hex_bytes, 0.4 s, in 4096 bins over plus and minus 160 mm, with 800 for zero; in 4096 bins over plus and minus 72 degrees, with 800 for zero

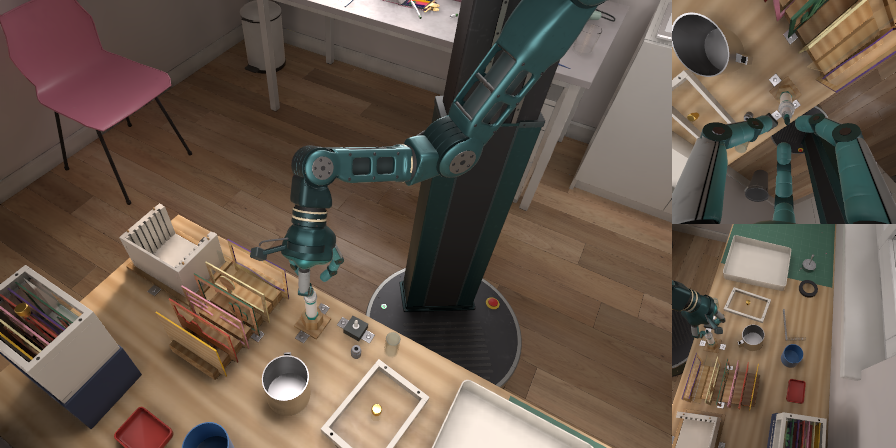R -51 783 535, 0 100 0, 18 0 98, 33, tips 0 -25 152, 21 12 152, -22 12 152. Base. Camera 959, 0 76 65, 100 0 0

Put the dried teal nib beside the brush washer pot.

82C8169078057FA80EC63800800800800800800800800800800800800
